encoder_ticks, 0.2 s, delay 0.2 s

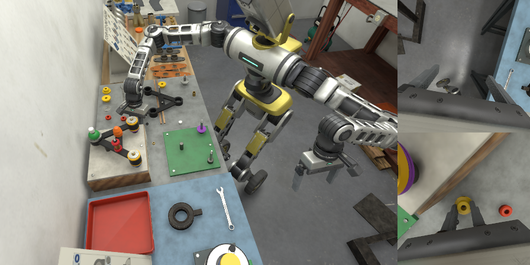R joints 80 52 -95 88 -97 67 8, 511 -275 23, 15 8 -99, 50 -87 0, 28. L joints 134 98 -114 129 -98 109 -92, 303 434 208, 13 22 -97, 87 -50 0, 110. Torso joints 322. Base. Camera 793 411 836, -45 -44 -78, -73 68 3
2955,2641,963,3051,939,2806,2135,28,3571,3166,754,3512,938,3290,1000,110,322,0,0,2048

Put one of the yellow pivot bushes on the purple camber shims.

2973,2649,972,3067,947,2830,2139,0,3571,3166,754,3512,938,3290,1000,110,322,0,0,2048
